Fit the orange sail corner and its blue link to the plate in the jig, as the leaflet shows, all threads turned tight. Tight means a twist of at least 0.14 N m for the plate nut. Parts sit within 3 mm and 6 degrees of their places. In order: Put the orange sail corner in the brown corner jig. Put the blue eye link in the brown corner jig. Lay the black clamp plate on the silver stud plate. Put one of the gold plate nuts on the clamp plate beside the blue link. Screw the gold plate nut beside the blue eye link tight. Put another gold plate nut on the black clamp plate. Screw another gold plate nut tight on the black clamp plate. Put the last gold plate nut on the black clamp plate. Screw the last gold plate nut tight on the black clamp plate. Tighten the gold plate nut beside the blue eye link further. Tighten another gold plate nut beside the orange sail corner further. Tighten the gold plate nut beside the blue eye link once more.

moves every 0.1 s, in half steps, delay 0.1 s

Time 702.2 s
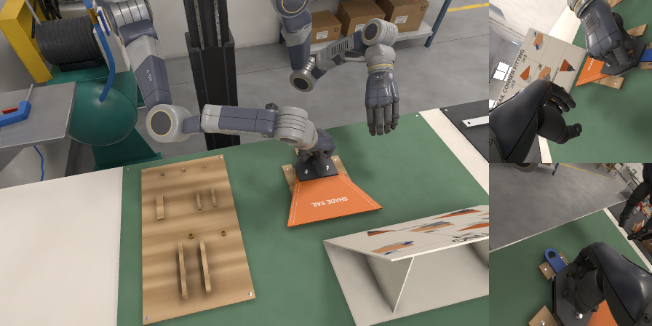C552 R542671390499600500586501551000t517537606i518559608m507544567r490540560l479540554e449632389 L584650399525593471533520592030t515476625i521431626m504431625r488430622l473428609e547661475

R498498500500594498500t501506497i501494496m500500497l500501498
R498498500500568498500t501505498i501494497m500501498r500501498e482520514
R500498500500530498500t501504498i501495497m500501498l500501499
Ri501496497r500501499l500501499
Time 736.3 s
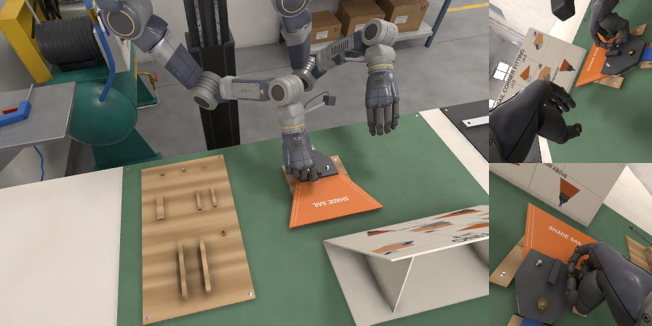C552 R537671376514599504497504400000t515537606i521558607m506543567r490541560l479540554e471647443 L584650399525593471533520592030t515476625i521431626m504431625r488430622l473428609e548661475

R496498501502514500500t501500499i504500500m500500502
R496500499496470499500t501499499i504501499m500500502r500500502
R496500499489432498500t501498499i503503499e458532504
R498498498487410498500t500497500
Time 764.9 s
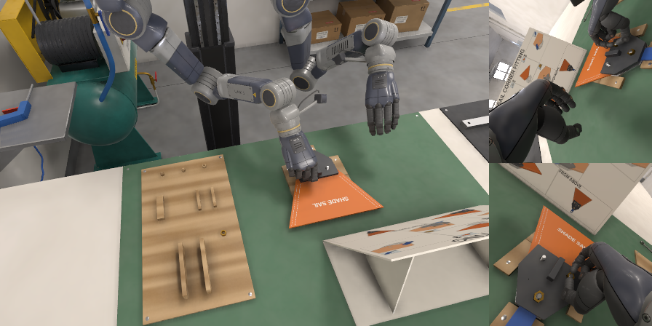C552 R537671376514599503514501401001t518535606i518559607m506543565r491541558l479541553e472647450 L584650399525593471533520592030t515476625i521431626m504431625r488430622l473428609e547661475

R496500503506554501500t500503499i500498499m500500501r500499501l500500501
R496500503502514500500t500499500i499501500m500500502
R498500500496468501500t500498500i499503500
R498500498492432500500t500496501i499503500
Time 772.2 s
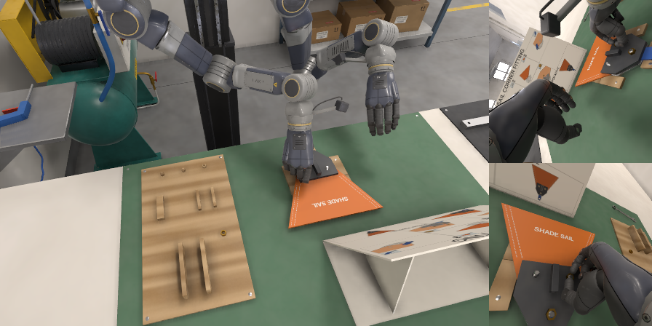C552 R536671376514599502482505402001t518535607i519559607m507544568r491540561l479540554e477642451 L584650399525593471533520592030t515476625i521431626m504431625r488430622l473428609e548661475

R498502500493432497500t500496500i500504500
R498500498489410496500
R498498498485400497500t499504500i499501501m499500505r499500505l500499504
R500498498485402497500i499501501e465526474
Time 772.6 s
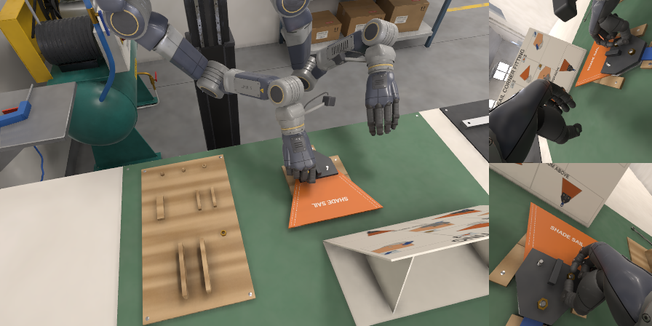C552 R537671376513599504534499406006t518532606i519562607m507544570r491540562l479540556e468650449 L584650399525593471533520592030t515476625i521431626m504431625r488430622l473428609e548661475

R500498498487414496500i499501501
R500500498493448495500t500502499i500497499m500500501r500501500
R498500500500484498500t501510494i502489494m500500497r500501498l501501498
R498502500504530501500t502518489i503482489r500500497
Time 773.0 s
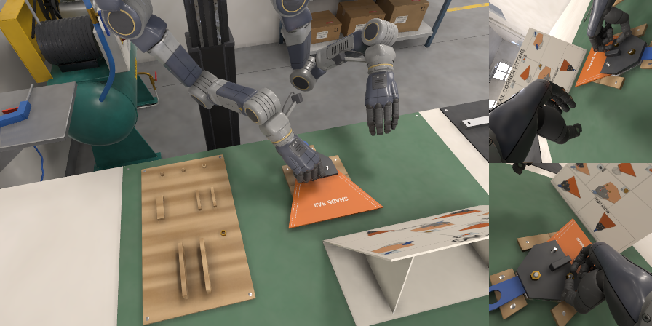C552 R537671375514599503576492435003t518535606i518562607m506543574r490540566l478539559e465652445 L584650399525593471533520592030t515476625i521431626m504431625r488430622l473428609e547661475

R498500500510568500500t502519488i503483489m500500497r500500497l501501497
R498500502513590502500t503520488i503482490m500500497r500500497
R499500504515602503500m500500497r500500497l500500498e549460531
R499500504513600504500t502520487m500500497r500500497l500500498
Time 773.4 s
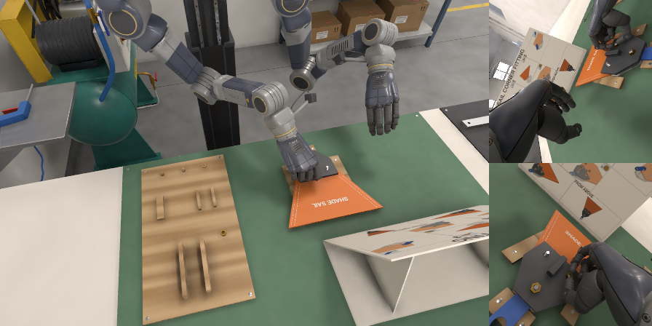C552 R536671375514599503533499406001t518535606i519559606m506544570r490540562l479540556e471648451 L584650399525593471533520592030t515476625i521431626m504431625r488430622l473428609e547661475

R496500503511588504500t502516490i502486492
R496500503506554501500t501506497i501495498m500500501r500500501l501500500
R496500503502520500500t501499500i500501500m500500502l500500502
R498500500t501497501i496503500
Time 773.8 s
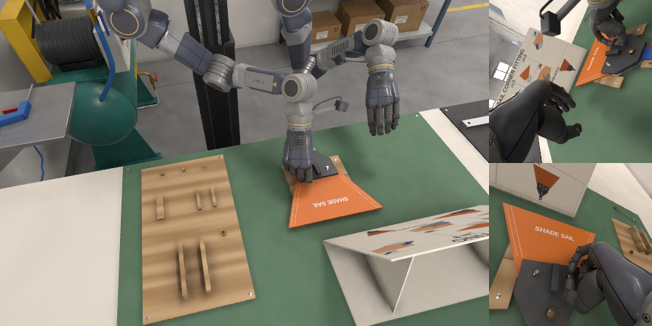C552 R537671376514599503483505402001t517535607i522559607m506544569r490540561l479540555e477642452 L584650399525593471533520592030t515476625i521431626m504431625r488430622l473428609e547661475

Rt501496500i498504499l500500501
Rt501496501
Rt500497501
hold
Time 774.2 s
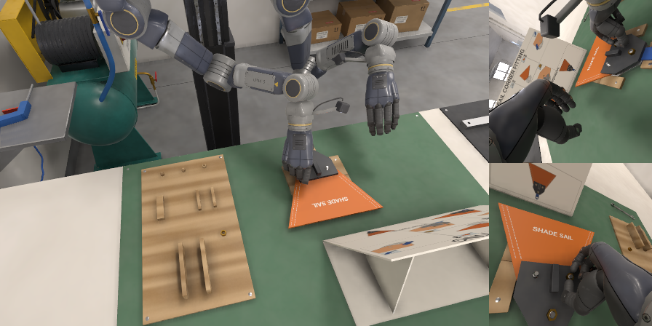C552 R536671376514599503482505402006t518532607i519563606m506544570r490540562l478540556e477641452 L584650399525593471533520592030t515476625i521431626m504431625r488430622l473428609e547661475

Rt500498500
hold
Rt500499499
Ri500500501m500500501r500500501l500500501
Ri500501501m500500502r500500502
Ri499501501m500500503l500500502
Rt500499500m500500503r500500502 Lt500504501i499494501m500504498r500501500
Rr500500502 Lt500515502i498483502m501517486r501513493l501506499
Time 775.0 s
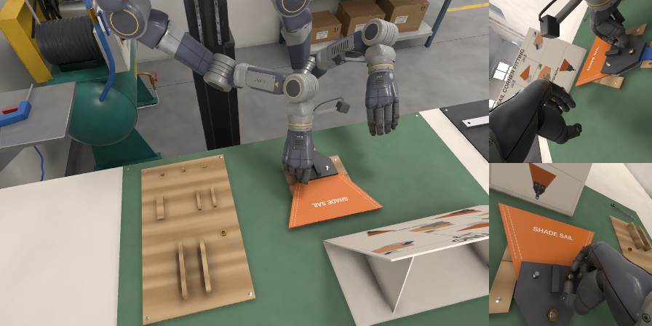C552 R536671376514599503482505402009t518530606i518564607m506543572r490540564l478540558e477641452 L584650399525593471533520592030t515476625i521431626m504431625r488430622l473428609e547661475

Ri500501501 Lt500527500i496472500m501524469r502526476l504521489
Rl501499501 Lt500531497i495471497m502521459r502529455l507534468
Lt500523496i496480496m501508467r503517457l505527458
Lt501513497m501500481r501503472l503511463
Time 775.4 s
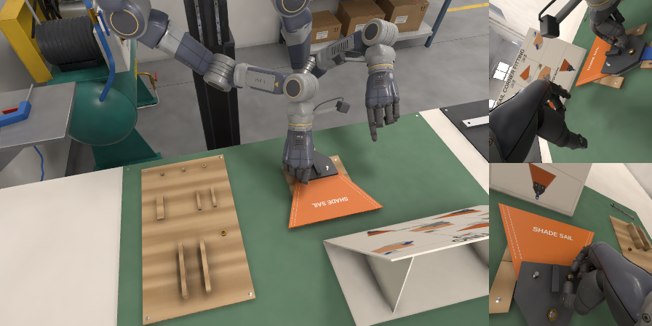C552 R536671376514599503482505402010t518529606i518565608m506543573r490540566l479539559e477641452 L584650399525593471533520592065t514507624i516397625m506457584r491461580l479461580e547661475

Ri499501500 Lm500500491r500499487l500501482
Lm500501495r500499495l500499493
Lr500500497l500499497
Lr500500498
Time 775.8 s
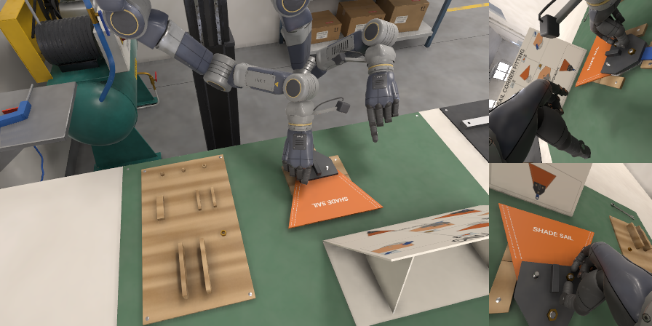C552 R536671376514599503482505402010t518529606i518565607m506543573r490540566l479539559e477641452 L584650399525593471533520592072t515512623i515395624m506456575r490460568l479462561e547661475

hold
hold
hold
hold
Ri500500501
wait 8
Ri500501500
hold
hold
hold
hold
hold
hold
hold
R498476502
R494450501
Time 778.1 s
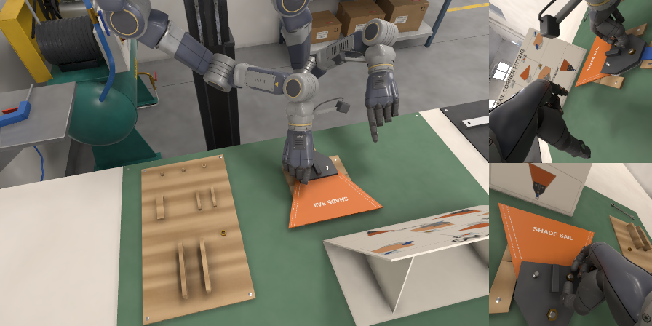C552 R536671376514599503482505402010t518529606i518565607m506543574r490540566l479539559e477641452 L584650399525593471533520592072t515512623i515395624m506456574r490460566l479461560e547661475

R477432496498496500500
R454432493494492503500i500499500e503498507
R418450485491484504500e478524510
R384470477487476505500m500500501e448550506
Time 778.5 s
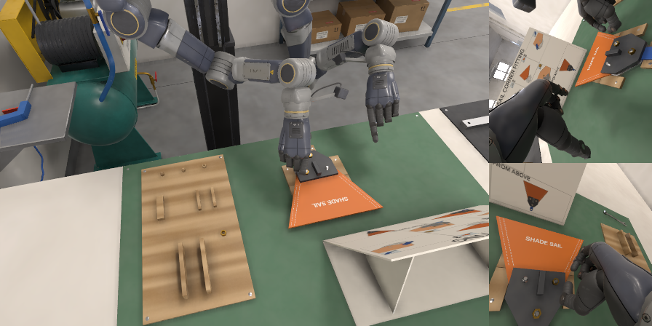C552 R530657374513599500487502401011t518529606i518565608m506543574r490540566l479539559e477642453 L584650399525593471533520592072t515512623i515395624m506456574r490460566l479461560e548661475

R368480472483472505500e436556498
R368482472483472507500 L494498499t500490501i500504501
R368482472485474509500 L477498488498502502500t500484501i500511501
R369480474485474509500 L456498474497502505500t500483497i500511501
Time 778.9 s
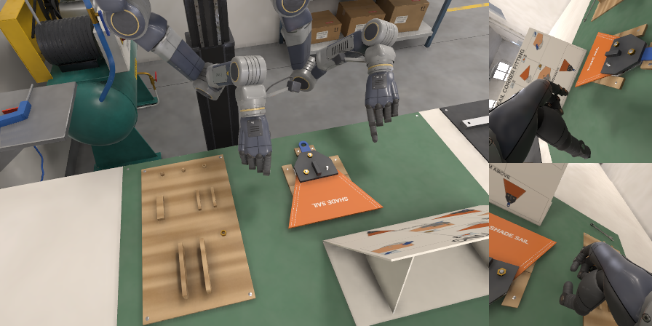C552 R505653368510599492505491400010t518529606i518565608m506543574r490540566l479539559e466651452 L584650399525593471533520592070t515511623i515396624m506456574r490460566l479461560e548661475

R369480474484472511500 L431498458495502507500t500486491i500513495
R368482472484472511500e454524474 L408496446496504509500t501486483i500513488
R368482472486474511500e468514470 L399496440494506511500i501514483
R369480474486474511500e478508459 L396496436494506513500t500489491i501511487
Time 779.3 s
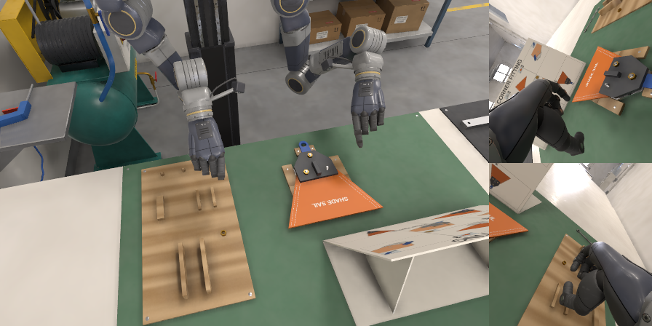C552 R472648360505598481529480406010t518529606i518565608m506543574r490540566l479539559e452659445 L567649387518593468534525591035t517487612i515417617m506456574r490460566l479461560e543663472

R371482474486472513500e492500447 L396496436496506513500t500489497i501510494
R371482474487472515500e505490428 L396496436496506511500t501489499i501510498
R371482474487474515500e506480405 L396500434500504510500i501505500
R371482474487474515500e495474389 L394502435503504507500i501505500
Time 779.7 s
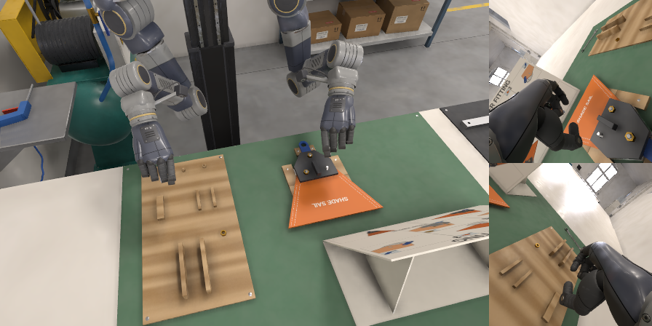C552 R447645354501596472547475415010t518529606i518565608m506543574r490540566l479539559e451659435 L546649374509593465535530589019t517476607i517428608m506456574r490460566l479461560e545662468

R379482474489476514500e478468386 L393502433507504507500t499505499i500502499
R390484478490478512500e464468397 L393502433511504506500t500497498i502510496m500500498r500500498l500500498
R413488484492484510500e461476426 L395504432515502503500t500499500i500502500m500500501r499500500l501500500
R441492491493490507500e469484453 L395506432521502502500t501498501m500500501
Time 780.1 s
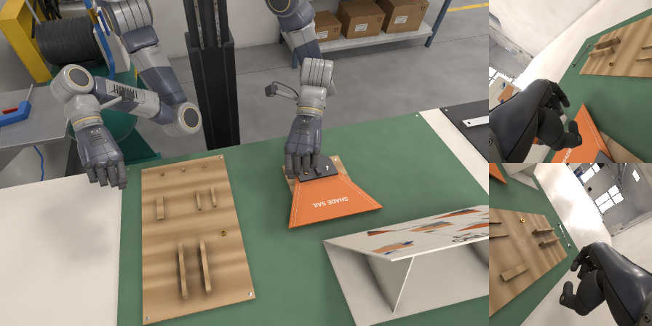C552 R421641348498593464564473428010t518529606i518565608m506543574r490540566l479539559e448652411 L523650359503596471536526589015t517475606i518434607m506456574r490460566l478461559e556656451

R471496497497496505500 L395506430523502502500t500499500i500501501m500500501l500500501
L397508432523502502500t500500501i500499500
R500498502 L400510434523502502500i500499500
L407516438521502502500t500501500
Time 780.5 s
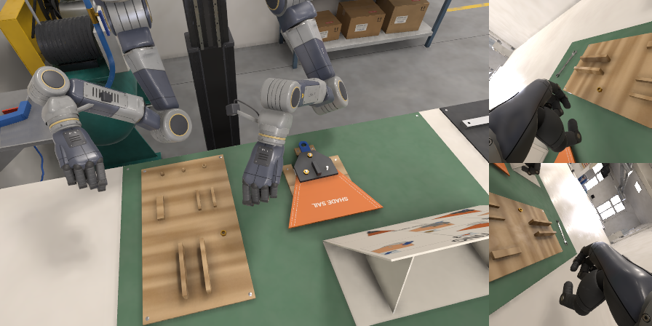C552 R413640346496592461568474432010t518529606i518565608m506543574r490540566l479539559e443650405 L497652342501599490538509592011t517472606i518435607m506457574r490460566l478461560e551640418

L432534454515502501500
L460550473509502502500
L486554489504500501500e488504500
L500546498
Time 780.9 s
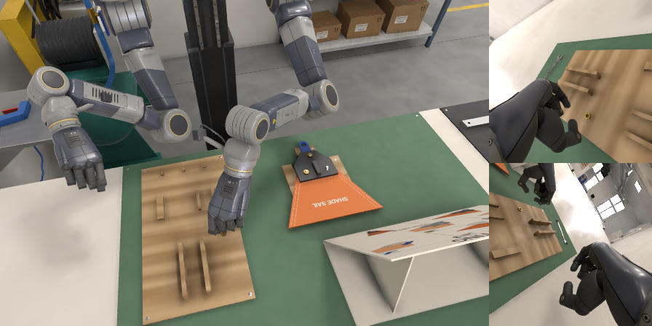C552 R413640345496592461568474432010t518529606i518565608m506543574r490540566l479539559e443650405 L483659333500600500539500592012t517472606i518434607m506457574r490460566l478461560e544636411

L504526501
L502508502
hold
hold
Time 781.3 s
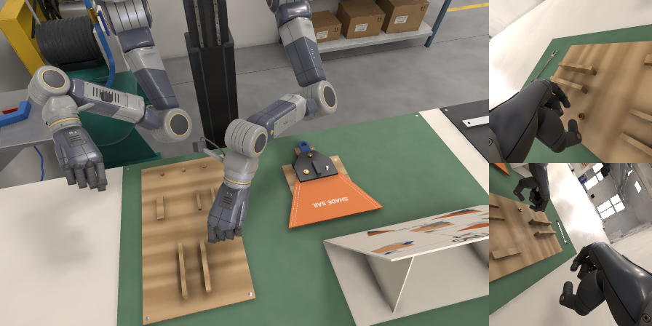C552 R413640346496592461568474432010t518529606i518565608m506543574r490540566l479539559e443650405 L483666333500600501539499592012t517472606i518434607m506457574r490460566l478461560e543638412

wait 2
R503498504 L503498504
R505498503
L503498504
hold
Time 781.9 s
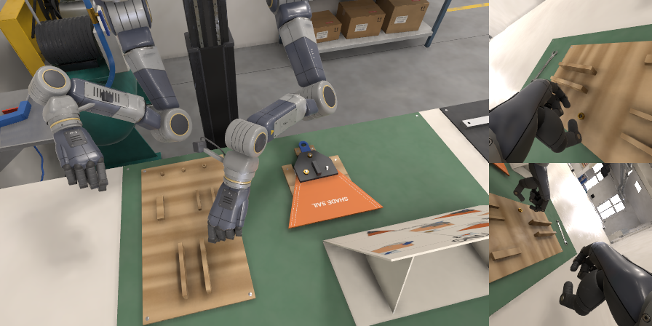C552 R414640346496592461568474432010t518529606i518565608m506543574r490540566l479539559e444650405 L483666333500600501539499592012t517472606i518434607m506457574r490460566l478461560e543638413

hold
hold
L500506502500480500500
L500512502500460500500
L498516502500450500500
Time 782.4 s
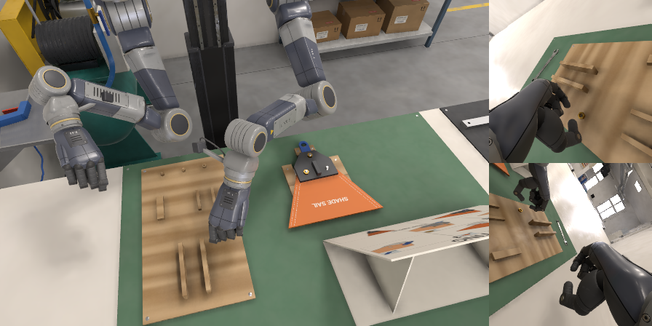C552 R414640346496592461568474432010t518529606i518565608m506543574r490540566l479539559e444650405 L483666333500600501533499594012t517472606i518434607m506457574r490460566l478461560e543638413

L498518502498446500500
L498520502498444500500
L498520502500448500500
L498520502500464500500
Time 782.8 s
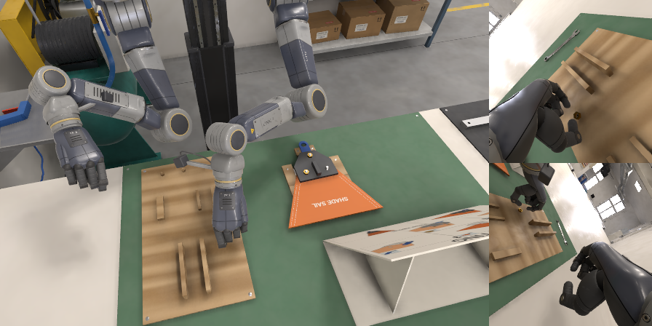C552 R413640346496592461568474432010t518529606i518565608m506543574r490540566l479539559e444650405 L483671333499600500489500599012t517473606i518434607m506457574r490460566l478461560e534640413

L500522502500484500500t500496500i500504500e491498498
L501516504500494500500
Lt500496500i500505500
Lt500497500i500504500
